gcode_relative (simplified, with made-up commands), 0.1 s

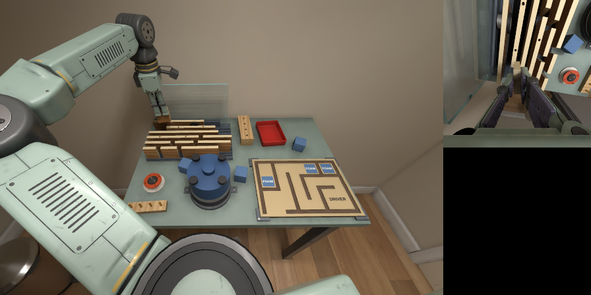R 786 70 161, 0 0 -100, -100 5 0, 11. Base. Head -14 49. Camera 232 -18 542, 64 -16 -75, -24 -97 0

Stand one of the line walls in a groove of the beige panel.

G91 G1 X-10.4 Y-20.4 Z3.6 A0.2 B0.0 C2.9 S0.1
